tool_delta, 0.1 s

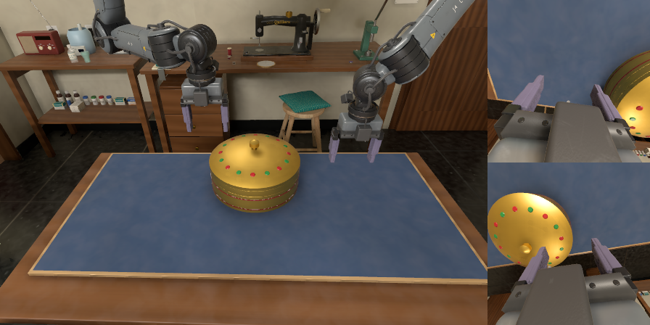R -107 380 667, 0 100 0, -100 0 4, 86. L 281 469 635, 0 100 0, -100 0 4, 94. Base. Camera 596, -2 60 80, 100 3 0

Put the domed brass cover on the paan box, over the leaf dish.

R506548509499500500508 L500500500500500500500 B500500500
